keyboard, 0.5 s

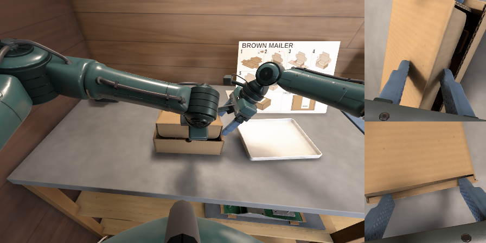R 146 390 417, -46 88 3, 6 0 100, 88. L 42 360 367, 2 82 57, 0 57 -82, 43. Base. Head 0 43. Camera 475, 0 68 73, 100 0 0

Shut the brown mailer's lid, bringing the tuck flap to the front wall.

L> r1 s18 k29 e1 j1 z33
